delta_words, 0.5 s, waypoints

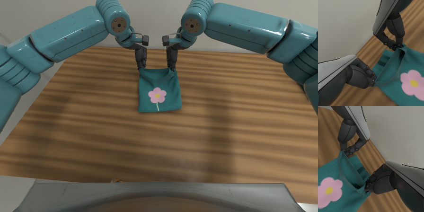R 55 350 411, 0 98 -21, -28 21 94, 0, tips 16 40 125, 22 53 126, 3 50 124. L -75 350 411, 0 98 -21, -27 -21 -94, 0, tips 13 -42 124, 22 -50 125, 3 -53 125. Base. Head 0 58. Camera 464, 0 85 53, 100 0 0

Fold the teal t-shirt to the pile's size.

R left 2 down 32 away 18 tipnear 5t504537480i497474487m502490494 L left 2 down 32 away 20 tipnear 5t506466481i498522489m502511494 B500500500
